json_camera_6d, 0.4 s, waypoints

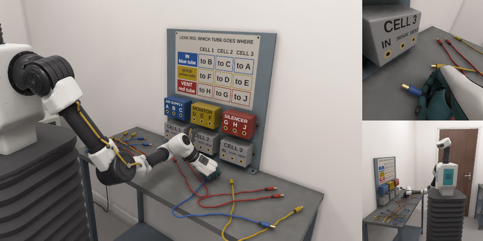R 127 242 1170, 16 73 66, 90 16 -39, 0, tips 18 35 105, 19 55 107, 7 43 68, -10 40 61, -20 39 55. Base. Camera 636, 1 -93 -36
{"arm": {"position": [0.127, 0.242, 1.170], "rotation": [0.395, -0.664, 0.635, 0.905, 0.160, -0.395], "gripper": 0.000, "thumb": [0.018, 0.035, 0.105], "index": [0.019, 0.055, 0.107], "middle": [0.007, 0.043, 0.068], "ring": [-0.010, 0.040, 0.061], "little": [-0.020, 0.039, 0.055]}, "base": [0.000, 0.000, 0.000]}

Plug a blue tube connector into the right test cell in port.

{"arm": {"position": [0.129, 0.231, 1.167], "rotation": [0.395, -0.663, 0.636, 0.905, 0.160, -0.395], "gripper": 0.001, "thumb": [0.018, 0.044, 0.102], "index": [0.020, 0.048, 0.103], "middle": [0.007, 0.043, 0.064], "ring": [-0.010, 0.041, 0.058], "little": [-0.021, 0.040, 0.052]}, "base": [0.000, 0.000, 0.000]}
